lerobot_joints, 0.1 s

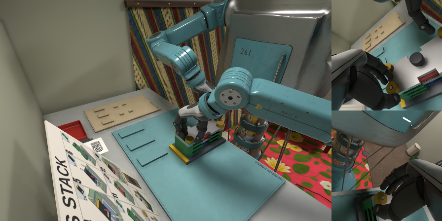R joints 69 28 -81 108 97 -73 -61, 314 -25 101, 0 0 -100, -69 72 0, 30, tips 15 24 124, 24 69 125, 7 69 125. L joints 57 28 -61 99 69 -67 -20, 454 29 102, -1 0 -100, -21 98 0, 30, tips 15 -24 124, 24 -69 125, 6 -69 125. Torso joints 322. Base. Camera 752 323 443, -49 -70 -52, -82 57 0
{"right_j1.pos": 68.8, "right_j2.pos": 27.8, "right_j3.pos": -81.2, "right_j4.pos": 107.8, "right_j5.pos": 96.9, "right_j6.pos": -73.1, "right_j7.pos": -60.5, "right_grip.pos": 32, "right_thumb_x.pos": 15.0, "right_thumb_y.pos": 24.0, "right_thumb_z.pos": 124.1, "right_index_x.pos": 23.9, "right_index_y.pos": 69.4, "right_index_z.pos": 125.0, "right_middle_x.pos": 6.8, "right_middle_y.pos": 69.4, "right_middle_z.pos": 125.2, "left_j1.pos": 57.5, "left_j2.pos": 27.7, "left_j3.pos": -61.3, "left_j4.pos": 99.3, "left_j5.pos": 69.2, "left_j6.pos": -67.0, "left_j7.pos": -19.7, "left_grip.pos": 31, "left_thumb_x.pos": 15.5, "left_thumb_y.pos": -24.2, "left_thumb_z.pos": 124.0, "left_index_x.pos": 23.8, "left_index_y.pos": -69.1, "left_index_z.pos": 125.4, "left_middle_x.pos": 6.2, "left_middle_y.pos": -69.2, "left_middle_z.pos": 125.0, "t1.pos": 321.7, "forward.pos": 0.0, "left.pos": 0.0, "turn_left.pos": 0.0}

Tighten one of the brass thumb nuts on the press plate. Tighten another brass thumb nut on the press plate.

{"right_j1.pos": 68.4, "right_j2.pos": 27.5, "right_j3.pos": -81.4, "right_j4.pos": 107.2, "right_j5.pos": 96.6, "right_j6.pos": -73.1, "right_j7.pos": -61.5, "right_grip.pos": 25, "right_thumb_x.pos": 15.0, "right_thumb_y.pos": 29.0, "right_thumb_z.pos": 124.1, "right_index_x.pos": 23.9, "right_index_y.pos": 64.9, "right_index_z.pos": 125.0, "right_middle_x.pos": 6.8, "right_middle_y.pos": 63.9, "right_middle_z.pos": 125.2, "left_j1.pos": 57.0, "left_j2.pos": 27.7, "left_j3.pos": -61.5, "left_j4.pos": 99.1, "left_j5.pos": 68.5, "left_j6.pos": -66.4, "left_j7.pos": -19.8, "left_grip.pos": 25, "left_thumb_x.pos": 15.5, "left_thumb_y.pos": -28.7, "left_thumb_z.pos": 124.0, "left_index_x.pos": 23.8, "left_index_y.pos": -65.1, "left_index_z.pos": 125.4, "left_middle_x.pos": 6.2, "left_middle_y.pos": -64.2, "left_middle_z.pos": 125.0, "t1.pos": 321.7, "forward.pos": 0.0, "left.pos": 0.0, "turn_left.pos": 0.0}
